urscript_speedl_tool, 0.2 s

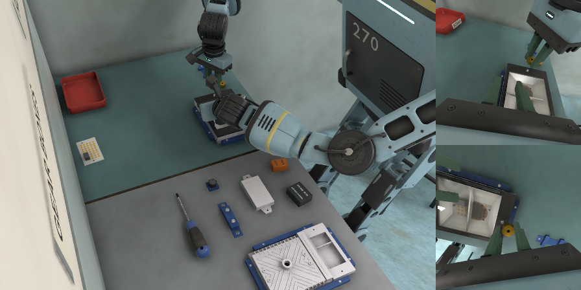R 2 802 1034, 0 100 -1, -80 0 60, 24. L -11 791 918, -34 56 76, 91 0 40, 30. Base. Camera 873, 2 72 69, 100 -2 0

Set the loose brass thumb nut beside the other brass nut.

speedl(in_tool([-0.032, 0.073, 0.024, 0.00, 0.00, 0.65]), a=5) # right
rq_move(254) # right
speedl(in_tool([-0.026, 0.004, 0.079, 0.00, 0.00, 0.00]), a=5) # left
rq_move(185) # left
set_base([0.000, 0.000, 0.00])
